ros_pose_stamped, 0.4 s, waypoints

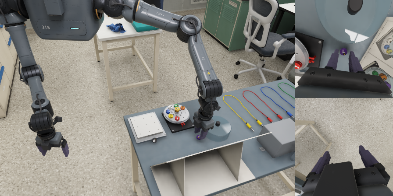R 463 -2 857, 0 0 -100, 0 -100 0, 94. L 310 673 861, 0 0 -100, 87 50 0, 34. Base. Camera 1034 444 1717, -75 -4 -66, -6 100 1
right_pose: {position: {x: 0.4633, y: -0.0015, z: 0.8569}, orientation: {x: -1.000, y: 0.000, z: 0.000, w: 0.000}}
right_gripper: {position: 0.0940}
left_pose: {position: {x: 0.3105, y: 0.6729, z: 0.8611}, orientation: {x: 0.502, y: 0.865, z: 0.001, w: 0.001}}
left_gripper: {position: 0.0337}
base: {forward: 0.0000, left: 0.0000, turn_left: 0.000}

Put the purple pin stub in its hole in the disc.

right_pose: {position: {x: 0.4632, y: -0.0021, z: 0.8569}, orientation: {x: -1.000, y: 0.000, z: 0.000, w: 0.000}}
left_pose: {position: {x: 0.3094, y: 0.6726, z: 0.8412}, orientation: {x: 0.502, y: 0.865, z: 0.001, w: 0.001}}
left_gripper: {position: 0.0000}
base: {forward: -0.0001, left: 0.0000, turn_left: 0.000}
